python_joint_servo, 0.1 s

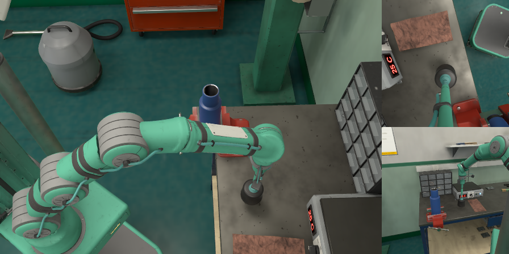R joints -49 38 4 78 -19 69 -90, 479 482 124, 1 1 -100, -87 -49 -1, 0. Torso joints 581. Camera 618 -16 1297, -33 41 -85, 81 59 -2
arm.servo_j([-0.853, 0.665, 0.075, 1.359, -0.331, 1.213, -1.567])
arm.gripper.move(0.000)
torso.move(0.581)

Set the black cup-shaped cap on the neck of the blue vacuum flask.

arm.servo_j([-0.879, 0.595, 0.060, 1.395, -0.349, 1.262, -1.696])
